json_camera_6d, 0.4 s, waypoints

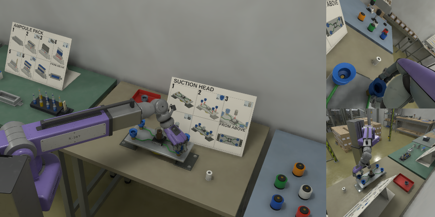R 71 185 1794, -3 77 64, 77 42 -47, 27, tips 16 23 122, 25 67 123, 7 65 123, -8 29 64, -17 31 57. Camera 1392, 3 -77 -64
{"arm": {"position": [0.071, 0.185, 1.794], "rotation": [0.635, -0.482, 0.604, 0.772, 0.424, -0.473], "gripper": 0.027, "thumb": [0.016, 0.023, 0.122], "index": [0.025, 0.067, 0.123], "middle": [0.007, 0.065, 0.123], "ring": [-0.008, 0.029, 0.064], "little": [-0.017, 0.031, 0.057]}}

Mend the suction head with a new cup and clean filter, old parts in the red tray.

{"arm": {"position": [0.072, 0.182, 1.794], "rotation": [0.635, -0.480, 0.605, 0.772, 0.425, -0.473], "gripper": 0.016, "thumb": [0.016, 0.022, 0.122], "index": [0.025, 0.066, 0.123], "middle": [0.008, 0.064, 0.123], "ring": [-0.008, 0.030, 0.064], "little": [-0.016, 0.031, 0.057]}}
